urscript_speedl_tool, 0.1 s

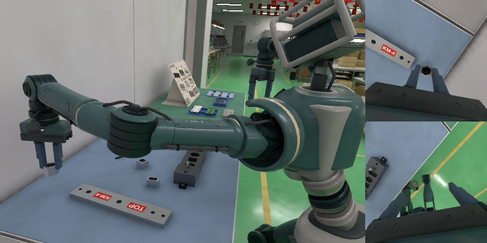R 335 231 1031, 0 100 0, 76 0 65, 110. L -338 349 604, 0 100 -1, -100 0 3, 31. Base. Camera 458, 2 33 94, 100 -5 0

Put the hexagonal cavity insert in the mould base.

speedl(in_tool([0.000, 0.000, 0.000, 0.00, 0.00, 0.00]), a=5) # right
rq_move(0) # right
speedl(in_tool([-0.157, -0.197, 0.001, 0.04, 0.04, 0.56]), a=5) # left
rq_move(255) # left
set_base([0.000, 0.000, 0.00])
